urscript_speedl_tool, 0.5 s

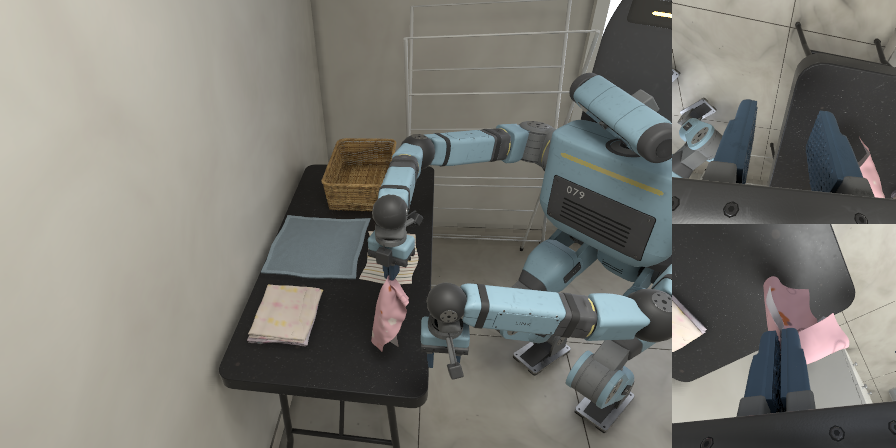R 63 780 838, 0 100 1, 86 0 -50, 2. L 154 872 651, 0 100 0, -99 0 17, 41. Camera 1783, -5 60 80, 100 9 0

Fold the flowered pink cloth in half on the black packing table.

speedl(in_tool([0.007, 0.014, 0.116, -0.01, -0.01, -0.05]), a=5) # right
rq_move(246) # right
speedl(in_tool([-0.001, 0.001, 0.000, 0.00, 0.00, 0.00]), a=5) # left
rq_move(145) # left
